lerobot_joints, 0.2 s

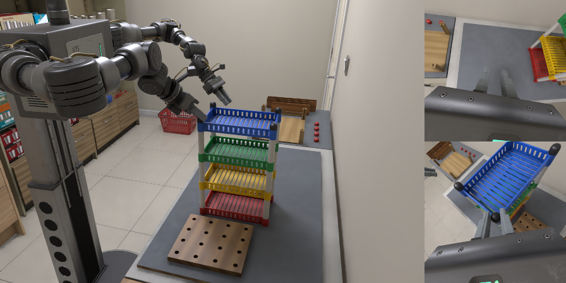R joints 94 35 -88 124 -57 -24 -54, 538 -69 401, 49 52 -70, 73 -68 0, 21. L joints 89 73 -107 122 -32 -29 -73, 544 381 293, 68 -19 -71, -26 -96 0, 24. Torso joints 927. Base. Camera 788 -986 781, -20 87 -45, 98 22 -1
{"right_j1.pos": 94.4, "right_j2.pos": 35.2, "right_j3.pos": -87.6, "right_j4.pos": 124.2, "right_j5.pos": -56.9, "right_j6.pos": -23.8, "right_j7.pos": -53.9, "right_grip.pos": 20, "left_j1.pos": 89.0, "left_j2.pos": 73.5, "left_j3.pos": -107.0, "left_j4.pos": 121.7, "left_j5.pos": -31.5, "left_j6.pos": -28.9, "left_j7.pos": -73.5, "left_grip.pos": 22, "t1.pos": 927.2, "forward.pos": 0.0, "left.pos": 0.0, "turn_left.pos": 0.0}

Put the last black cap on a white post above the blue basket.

{"right_j1.pos": 94.2, "right_j2.pos": 34.9, "right_j3.pos": -87.8, "right_j4.pos": 123.7, "right_j5.pos": -57.1, "right_j6.pos": -23.5, "right_j7.pos": -54.0, "right_grip.pos": 33, "left_j1.pos": 89.1, "left_j2.pos": 73.4, "left_j3.pos": -106.9, "left_j4.pos": 121.5, "left_j5.pos": -31.6, "left_j6.pos": -28.7, "left_j7.pos": -73.4, "left_grip.pos": 22, "t1.pos": 926.9, "forward.pos": 0.0, "left.pos": 0.0, "turn_left.pos": 0.0}
